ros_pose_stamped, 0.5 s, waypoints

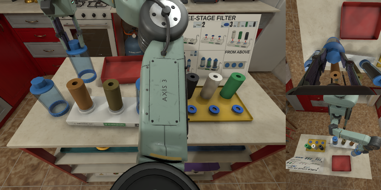R 631 365 244, 0 0 -100, 32 -95 0, 40. Base. Head 13 48. Camera 233 18 471, 65 15 -74, 22 -98 0
pose: {position: {x: 0.6308, y: 0.3645, z: 0.2444}, orientation: {x: 0.987, y: 0.160, z: 0.000, w: 0.002}}
gripper: {position: 0.0401}
base: {forward: 0.0000, left: 0.0000, turn_left: 0.000}
head: {pan: 0.221, tilt: 0.838}

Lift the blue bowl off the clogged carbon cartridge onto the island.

pose: {position: {x: 0.6199, y: 0.3949, z: 0.1964}, orientation: {x: 0.995, y: 0.104, z: 0.000, w: 0.000}}
gripper: {position: 0.0302}
base: {forward: -0.0007, left: 0.0001, turn_left: 0.000}
head: {pan: 0.218, tilt: 0.836}
